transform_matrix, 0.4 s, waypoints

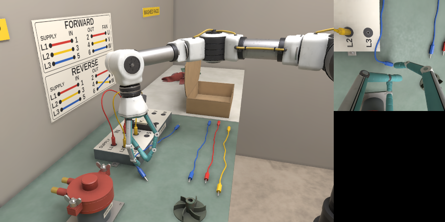R 585 22 65, -12 6 -99, -87 48 14, 32, tips 0 28 181, 17 10 200, -17 10 199. Base. Camera 313 638 514, 27 -88 -40, -96 -29 0
matrix: -0.482 -0.868 -0.122 0.585 -0.876 0.477 0.065 0.022 0.002 0.138 -0.990 0.065; gripper: 0.032; thumb: 0.000 0.028 0.181; index: 0.017 0.010 0.200; middle: -0.017 0.010 0.199
base: 0.000 0.000 0.000

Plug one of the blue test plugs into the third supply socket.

matrix: -0.474 -0.872 -0.121 0.593 -0.880 0.470 0.065 0.019 0.000 0.138 -0.990 0.024
